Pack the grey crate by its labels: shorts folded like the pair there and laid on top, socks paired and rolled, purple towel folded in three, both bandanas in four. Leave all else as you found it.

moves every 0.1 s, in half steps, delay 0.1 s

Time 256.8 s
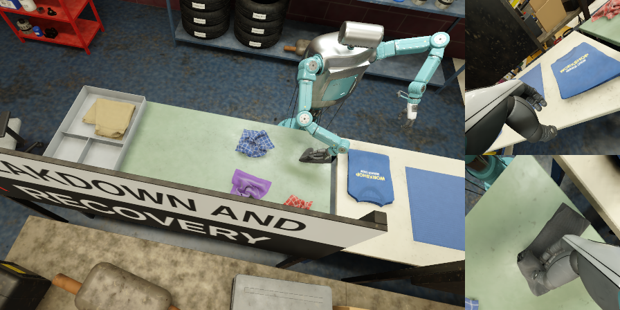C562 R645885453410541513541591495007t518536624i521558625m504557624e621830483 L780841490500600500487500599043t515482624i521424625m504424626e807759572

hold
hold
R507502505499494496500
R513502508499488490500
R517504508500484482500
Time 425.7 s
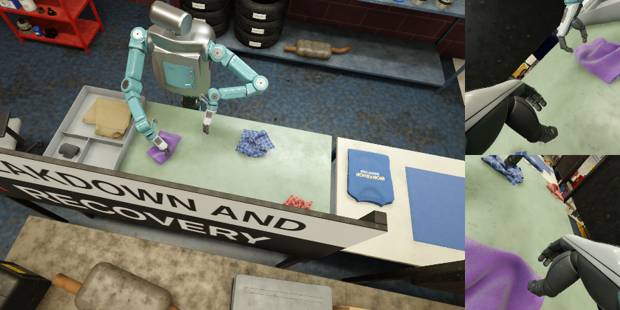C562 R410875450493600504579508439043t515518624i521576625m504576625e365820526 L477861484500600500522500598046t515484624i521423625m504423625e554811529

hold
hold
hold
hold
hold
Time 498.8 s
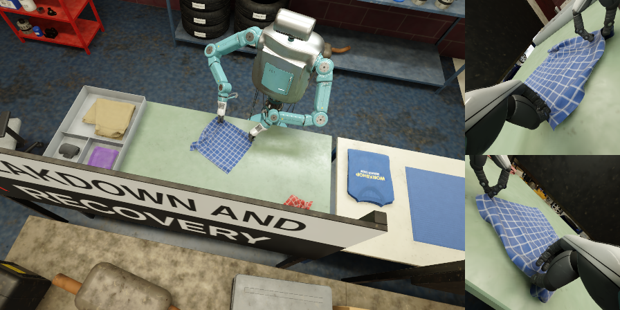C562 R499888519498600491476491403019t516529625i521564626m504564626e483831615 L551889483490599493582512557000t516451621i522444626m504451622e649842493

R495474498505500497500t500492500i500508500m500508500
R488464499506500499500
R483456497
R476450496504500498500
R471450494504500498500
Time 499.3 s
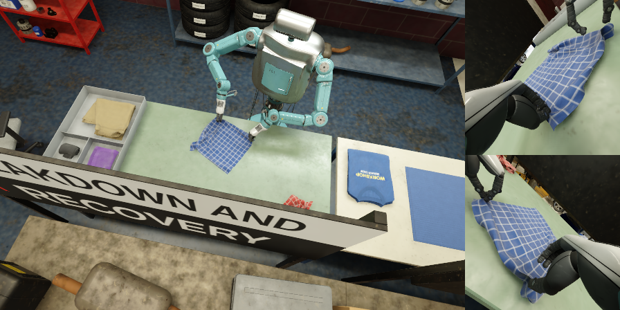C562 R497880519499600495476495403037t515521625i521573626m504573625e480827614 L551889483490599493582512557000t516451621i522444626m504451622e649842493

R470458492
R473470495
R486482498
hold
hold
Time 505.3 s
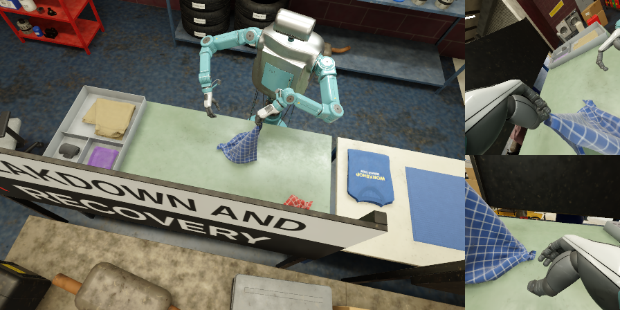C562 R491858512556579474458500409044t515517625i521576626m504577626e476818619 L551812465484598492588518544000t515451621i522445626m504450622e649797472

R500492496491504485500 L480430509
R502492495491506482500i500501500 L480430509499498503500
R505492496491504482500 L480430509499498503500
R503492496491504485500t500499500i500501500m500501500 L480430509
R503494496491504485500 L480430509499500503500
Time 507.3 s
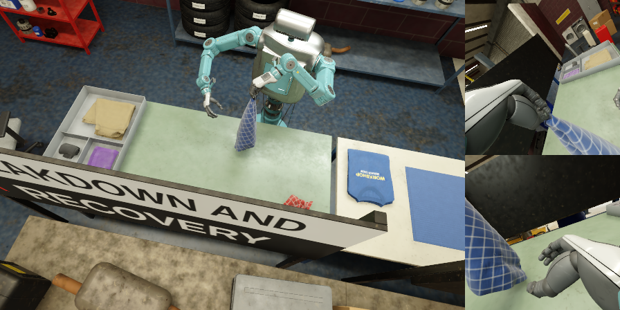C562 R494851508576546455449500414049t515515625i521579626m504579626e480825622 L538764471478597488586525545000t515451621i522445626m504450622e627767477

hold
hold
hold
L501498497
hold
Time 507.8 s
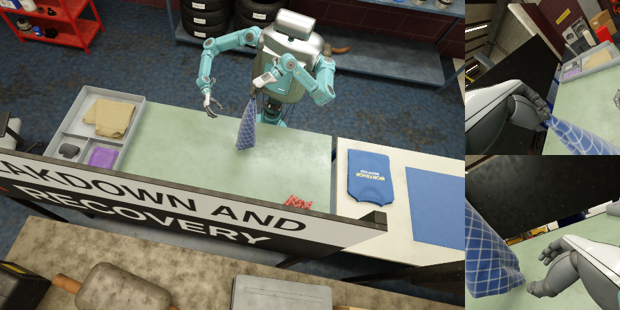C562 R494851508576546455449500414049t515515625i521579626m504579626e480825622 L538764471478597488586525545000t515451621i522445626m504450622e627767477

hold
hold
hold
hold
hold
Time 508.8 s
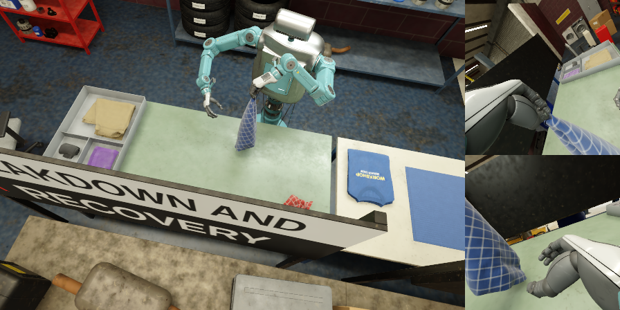C562 R494851508576546455449500414049t515515625i521579626m504579626e480825622 L538764471478597488586525545000t515451621i522445626m504450622e627767477

hold
hold
hold
hold
hold
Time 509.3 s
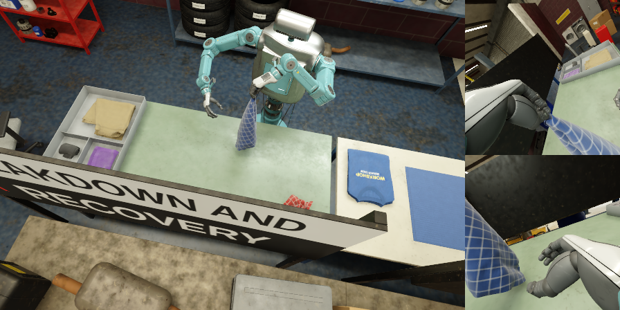C562 R494851508576546455449500414049t515515625i521579626m504579626e480825622 L538764471478597488586525545000t515451621i522445626m504450622e627767477

hold
hold
hold
hold
hold
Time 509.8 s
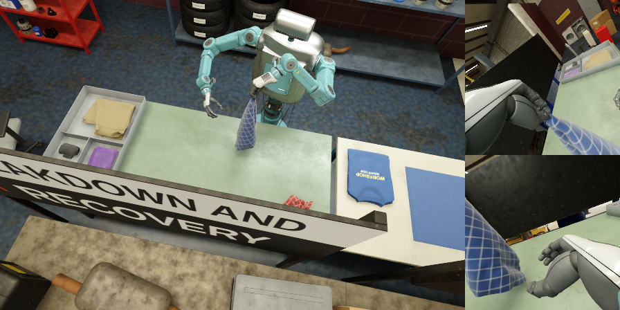C562 R494851508576546455449500414049t515515625i521579626m504579626e480825622 L538764471478597488586525545000t515451621i522445626m504450622e627767477

hold
hold
hold
hold
hold
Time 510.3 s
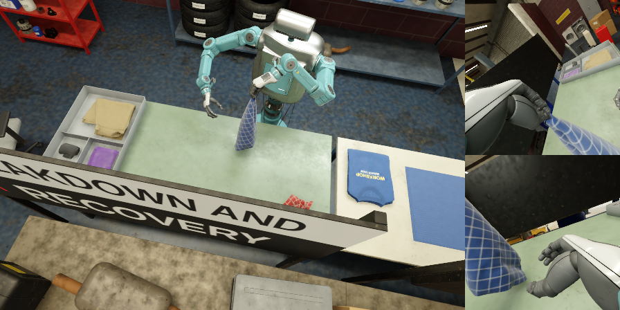C562 R494851508576546455449500414049t515515625i521579626m504579626e480825622 L538764471478597488586525545000t515451621i522445626m504450622e627767477

hold
L501500497500494500500
L505500496500486500500
L506500493500478500500
L506500490500472500500
L507500488500468500500
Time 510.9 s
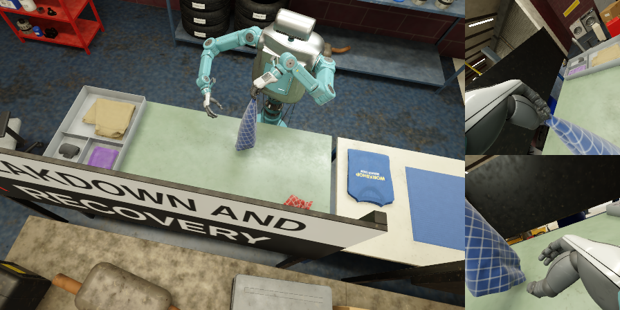C562 R494851508576546455449500414049t515515625i521579626m504579626e480825622 L539764469480597486580525555000t515451621i522444626m504451622e627766478

L507500488500466500500
L507500488500468500500
L507498488500468500500
L507500488499468498500
L507500488497468499500
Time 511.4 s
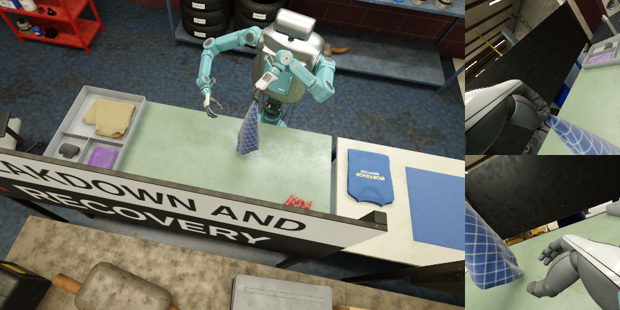C562 R494851508576546455449500414049t515515625i521579626m504579626e480825622 L542764466485597481561524576000t515451621i522445626m504450622e625762480

L507500488498468501500
L506500488500468500500e487478515
L506500488500468500500e491470518
L507498488500468500500e492468519
L507498488500468500500e490470520
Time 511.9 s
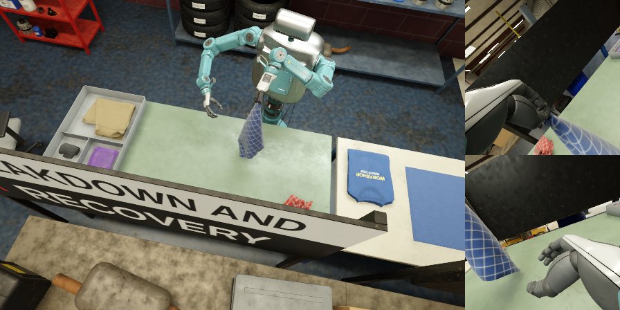C562 R494851508576546455449500414049t515515625i521579626m504579626e480825622 L544764462491597477536525590000t515451621i522445626m504450622e622757483

L507500488500468500500e488472521
L507500488500468500500e485470525
L507500486500468500500e483474526
L507500486500468500500e482476526
L507500488500468500500e480478527
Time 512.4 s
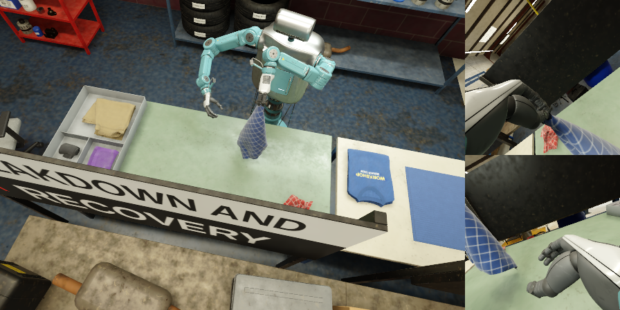C562 R494851508576546455449500414049t515515625i521579626m504579626e480825622 L546764459498597475508525597000t515451621i522444626m504451622e618750489

L507498488500468500500e477480531
R500500500 L507500488500468500500e472484531
L507500486500468500500e471488532
L507498486500470500500e467494529
L506500488499476498500
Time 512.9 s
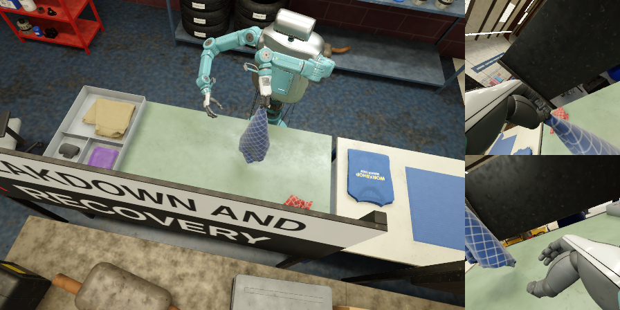C562 R494851508576546455449500414049t515515625i521579626m504579626e480825622 L548764455505597476480524595000t515451621i522444626m504451622e611745497

L504500494499482498500
L503500496500490500500
hold
hold
hold
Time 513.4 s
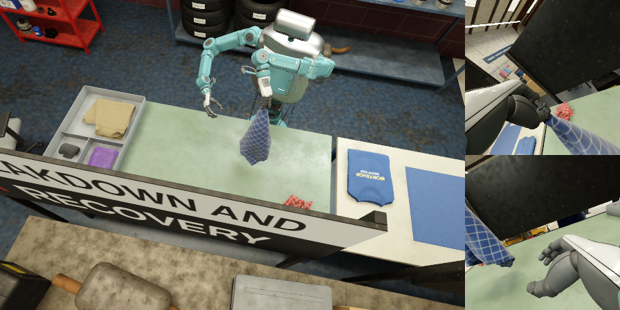C562 R494851508576546455449500414049t515515625i521579626m504579626e480825622 L549763454508597477470524592000t515451621i522444626m504451622e606746500

hold
hold
hold
hold
hold
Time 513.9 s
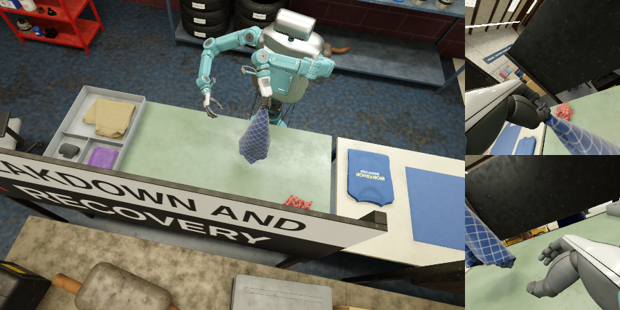C562 R494851508576546455449500414049t515515625i521579626m504579626e480825622 L549763454508597477470525592000t515451621i522444626m504451622e606746500

hold
hold
hold
hold
hold
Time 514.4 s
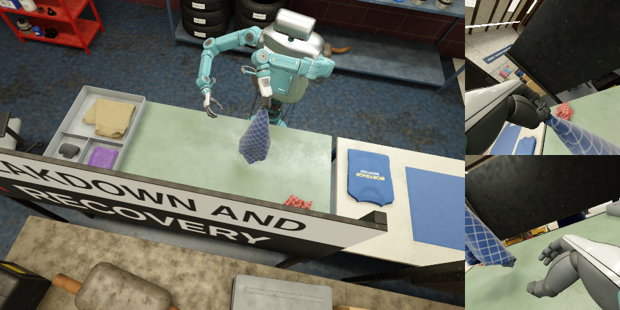C562 R494851508576546455449500414049t515515625i521579626m504579626e480825622 L549763454508597477470525592000t515451621i522444626m504451622e606746500

hold
hold
hold
hold
hold
hold
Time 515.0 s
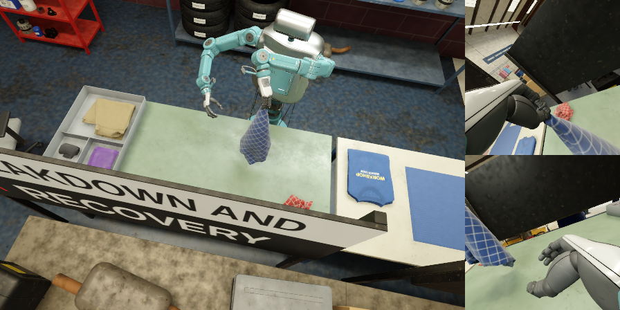C562 R494851508576546455449500414049t515515625i521579626m504579626e480825622 L549763454508597477470525592000t515451621i522444626m504451622e606746500

hold
hold
hold
hold
hold
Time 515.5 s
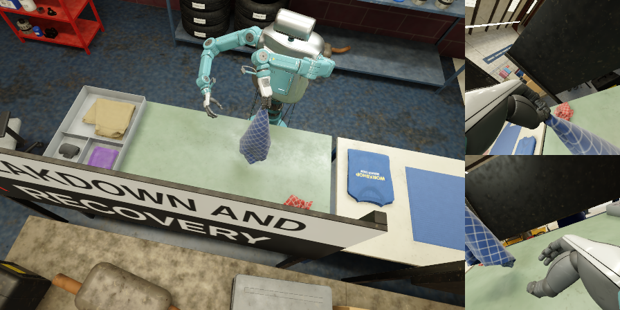C562 R494851508576546455449500414049t515515625i521579626m504579626e480825622 L549763454508597477470525592000t515451621i522444626m504451622e606746500

hold
hold
hold
hold
hold
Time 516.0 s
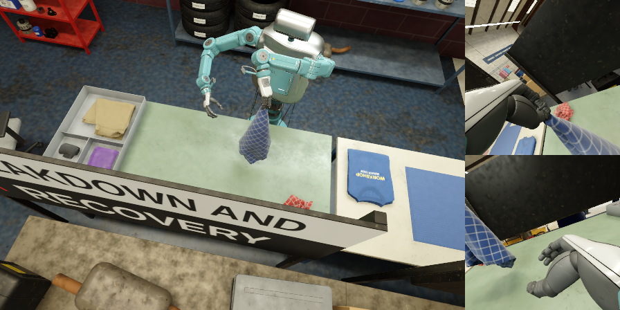C562 R494851508576546455449500414049t515515625i521579626m504579626e480825622 L549763454508597477470525592000t515451621i522444626m504451622e606746500

hold
R504500489499500498500t500498500i500502500m501502500
R507502477498500496500
R512504465497500493500t500495500i500505500m500505500
R517504457496500491500t500498500i500502500m500502500
R518502454494500492500t500493500i500506500m500506500
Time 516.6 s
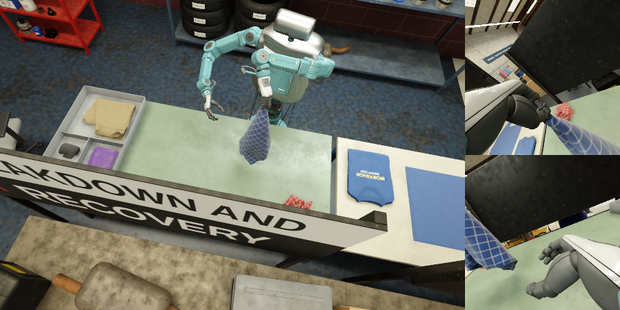C562 R496852503578542454449501414055t515512625i522582626m504582626e481828618 L549763454508597477470525592000t515451621i522444626m504451622e606746500

R520502453495500494500t500497500i500502500m500502500
R521504455494502492500t500492500i500507500m500507500
R522504454494502492500t500496500i500504500m500504500
R523504456496500491500t500493500i500507500m500507500
R524504458496500491500t500496499
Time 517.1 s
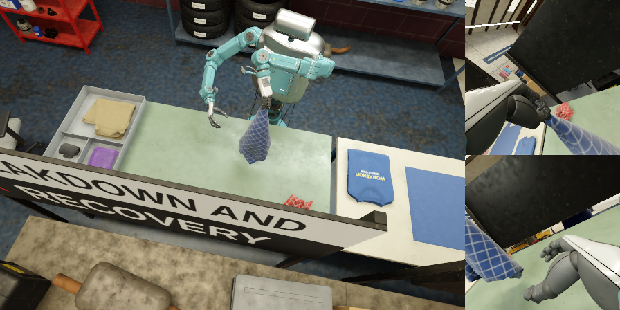C562 R501852490581534452449500414069t515505625i522589626m504589626e485835607 L549763454508597477470525592000t515451621i522444626m504451622e606746500

R524504458494500492500t501493499i499507499m500507499
R527504459494500492500
R527502459497500493500t500494500i500505500m500505500
R530502460497502493500t500498500i500501500m500501500e514508465
R532504460495502494500t500496500i500503500m500504500
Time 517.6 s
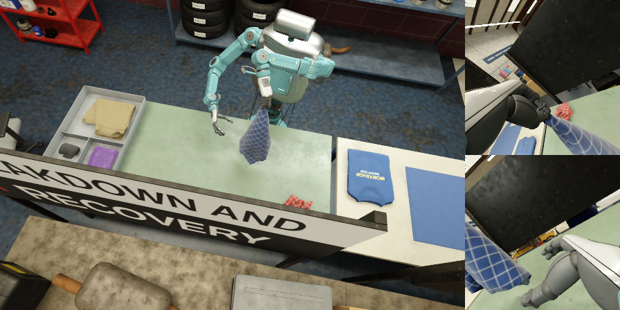C562 R508853479583525451449500414086t515496624i521598625m504597625e491840596 L549763454508597477470525592000t515451621i522444626m504451622e606746500

R532504460496500495500m500503500
R533502462497500495500t500496500i500504500m500504500 L500500500
R536504463497500495500t500499500
R537504467497502495500t500498500i500503500m500503500
R538500469496502495500
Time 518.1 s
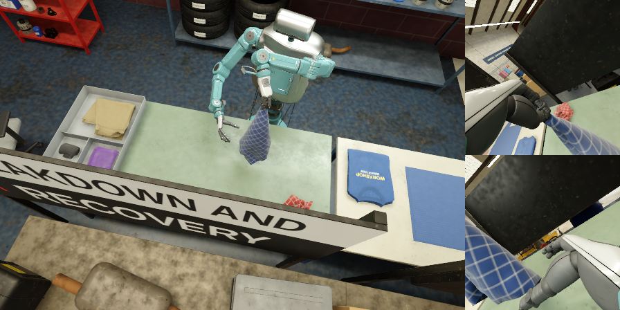C562 R518853469585519450449500414094t515492624i521602625m504602625e497843587 L549763454508597477470525592000t515451621i522444626m504451622e606746500

R539500470
R540500472
R543500473
R543500475
R535500481
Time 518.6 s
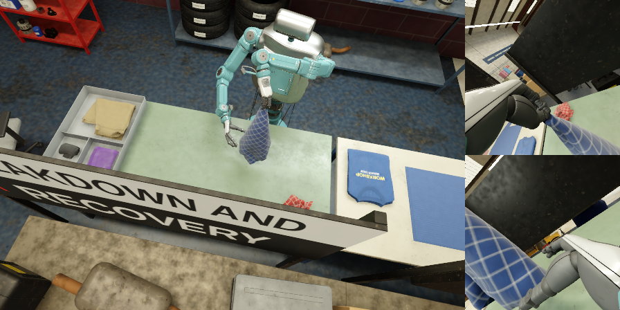C562 R528853462584517449449500414096t515491624i521604625m504603625e503844580 L549763454508597477470525592000t515451621i522444626m504451622e606746500

R527500487
R513500494
hold
R500500500
hold
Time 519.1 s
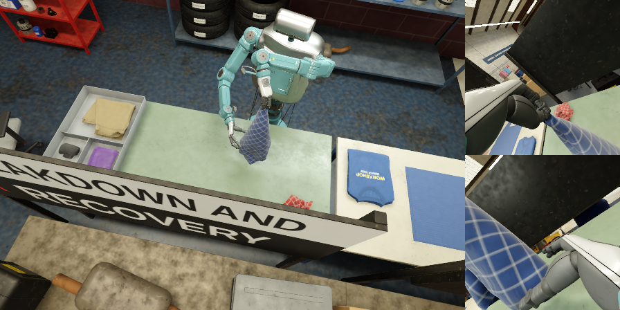C562 R533853459584517449448500414096t515491624i521604625m504603625e505844577 L549763454508597477470525592000t515451621i522444626m504451622e606746500

hold
hold
R502500499502498499500t500502500i500497500
R504502498t500509502i500496501m500497500
R505500496t500503500i500499500m500498500
R503500496t500505500i500495500m500495500
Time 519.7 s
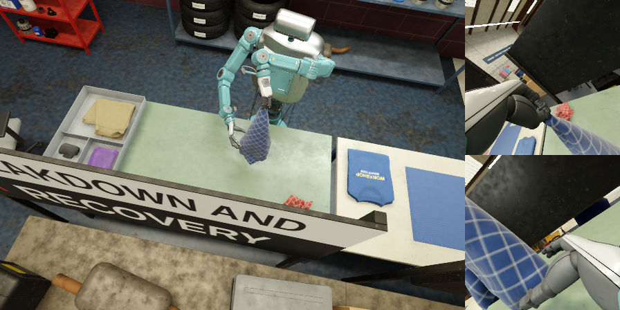C562 R533853459585517450449501414093t515494624i521601625m504603625e505844576 L549763454508597477470525592000t515451621i522444626m504451622e606746500

R503500496m500495500
R504500498t500504500i500494500m500493500
R504498498t500504500i500496500
R504498498t500504500i500494500m500493500
R503500496t500504500i500496500
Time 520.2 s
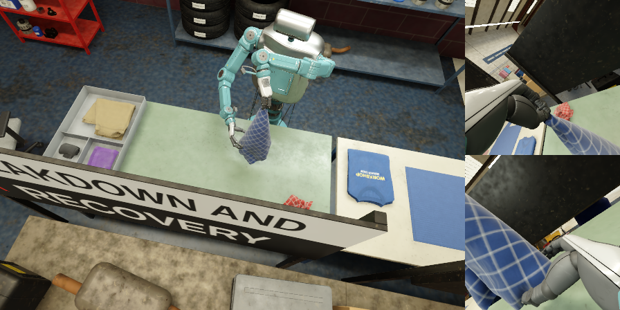C562 R535853459585517450449501414079t515500625i521594626m504595625e505844576 L549763454508597477470525592000t515451621i522444626m504451622e606746500

R503500496t500506500i500494500m500493500
R503500496t500504500m500495500e496496497
R504500498t500506500i500494500m500493500e496496497
R504500498t500509500e499498498
Rt500504500i500496500m500495500e501498497
